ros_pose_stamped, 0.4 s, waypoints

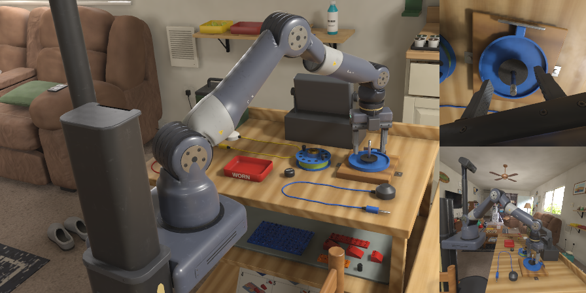R 588 -268 71, -1 1 -100, 50 -86 -1, 66. Base. Camera -747 -672 751, 74 52 -43, 54 -84 -9
pose: {position: {x: 0.5880, y: -0.2675, z: 0.0712}, orientation: {x: -0.965, y: -0.261, z: 0.002, w: 0.004}}
gripper: {position: 0.0661}
base: {forward: 0.0000, left: 0.0000, turn_left: 0.000}

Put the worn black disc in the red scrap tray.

pose: {position: {x: 0.5880, y: -0.2682, z: 0.0478}, orientation: {x: -0.965, y: -0.261, z: 0.000, w: 0.003}}
base: {forward: 0.0000, left: 0.0001, turn_left: 0.000}
